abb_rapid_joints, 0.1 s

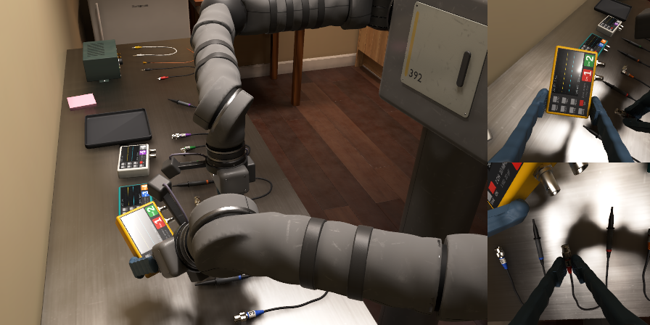R joints 89 17 -98 90 -117 94 51, 520 6 910, 0 6 -100, -9 -99 -6, 9. L joints 78 36 -85 80 -84 56 -60, 655 48 953, 19 -71 -68, -97 -25 -1, 69. Camera 750 601 1490, -33 -77 -55, -92 40 -1
T_ROB_R: MoveAbsJ [89.5,16.6,-98.2,90.3,-117.5,93.7,51.0], vmax, fine, tool0;
T_ROB_R: g_MoveTo 8.7;
T_ROB_L: MoveAbsJ [77.7,36.0,-85.0,80.0,-83.5,55.9,-59.5], vmax, fine, tool0;
T_ROB_L: g_MoveTo 68.7;

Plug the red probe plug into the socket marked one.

T_ROB_R: MoveAbsJ [90.6,23.1,-94.8,93.3,-112.1,92.1,39.5], vmax, fine, tool0;
T_ROB_R: g_MoveTo 0.0;
T_ROB_L: MoveAbsJ [77.1,36.8,-84.8,82.7,-82.7,56.9,-61.7], vmax, fine, tool0;
T_ROB_L: g_MoveTo 58.9;
